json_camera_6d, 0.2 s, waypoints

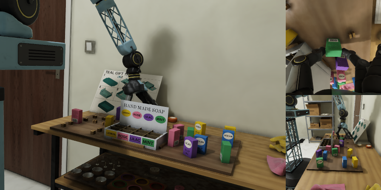R -27 100 1258, 8 100 1, 79 -7 61, 44, tips 0 -34 176, 30 124 157, 0 33 179, -30 124 158. Base. Camera 1155, 8 -99 -15
{"arm": {"position": [-0.027, 0.100, 1.258], "rotation": [-0.607, 0.043, 0.793, 0.790, -0.074, 0.609], "gripper": 0.044, "thumb": [0.000, -0.034, 0.176], "index": [0.030, 0.124, 0.157], "middle": [0.000, 0.033, 0.179], "ring": [-0.030, 0.124, 0.158]}, "base": [0.000, 0.000, 0.000]}

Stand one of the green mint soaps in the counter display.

{"arm": {"position": [-0.027, 0.097, 1.258], "rotation": [-0.607, 0.043, 0.793, 0.790, -0.074, 0.609], "gripper": 0.029, "thumb": [0.000, -0.029, 0.175], "index": [0.030, 0.124, 0.157], "middle": [0.000, 0.027, 0.178], "ring": [-0.030, 0.125, 0.157]}, "base": [0.000, 0.000, 0.000]}
